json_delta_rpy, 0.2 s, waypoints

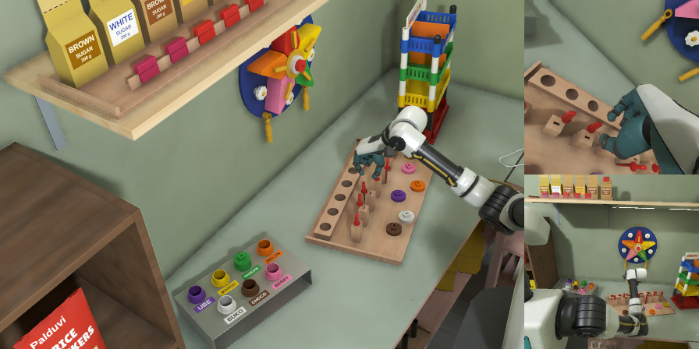R 555 -434 142, 1 0 -100, 100 5 1, 11, tips 15 28 124, 15 66 125, 7 43 74, -10 40 66, -22 39 60. Base. Camera 35 747 1250, 46 -61 -65, -84 -53 -10

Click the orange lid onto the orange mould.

{"arm": {"position": {"x": -28.9, "y": -43.2, "z": -8.6}, "rotation": {"roll": 0.1, "pitch": 0.0, "yaw": 7.0}, "index": {"index_x": -0.1, "index_y": -0.3, "index_z": -0.1}, "middle": {"middle_x": -0.4, "middle_y": 0.3, "middle_z": -0.1}, "ring": {"ring_x": -0.1, "ring_y": 0.1, "ring_z": -0.5}, "little": {"little_x": 0.3, "little_y": 0.0, "little_z": 0.1}}}
